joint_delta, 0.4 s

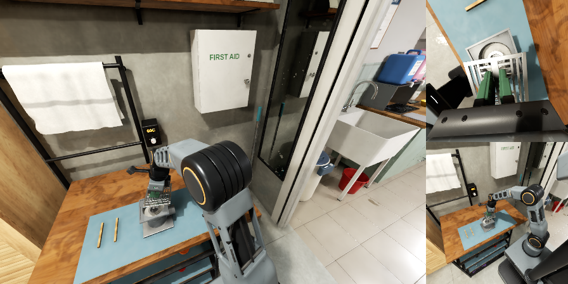R joints -10 19 104 21 49 106, 513 127 194, 11 29 -95, 94 -33 1, 12. Torso joints 530. Base. Camera 18 124 728, 73 -40 -55, -48 -88 0

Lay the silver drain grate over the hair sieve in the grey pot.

R470552461516515400488 B500500500
